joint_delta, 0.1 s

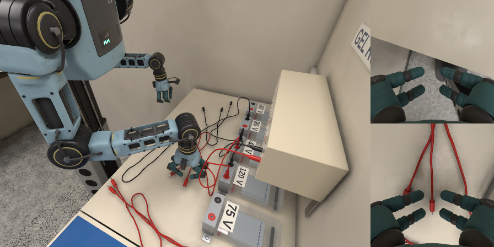R joints -7 8 -16 104 6 -96 31, 360 -179 20, 0 0 -100, 97 -23 0, 25, tips 19 -20 109, 19 20 109, -19 20 109, -19 -20 109. L joints -47 4 2 137 4 -82 88, 224 247 56, 14 -1 -99, -6 -100 0, 24, tips 19 20 109, 19 -20 109, -19 -20 109, -19 20 109. Torso joints 884. Base. Camera 386 -580 580, -6 78 -63, 100 7 -2

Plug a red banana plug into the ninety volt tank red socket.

R500499499490499510500501t500499500i500500500m500500500r500500500 L500500500500499500500501t500500500i500500500m500499500r500500500 B500500500
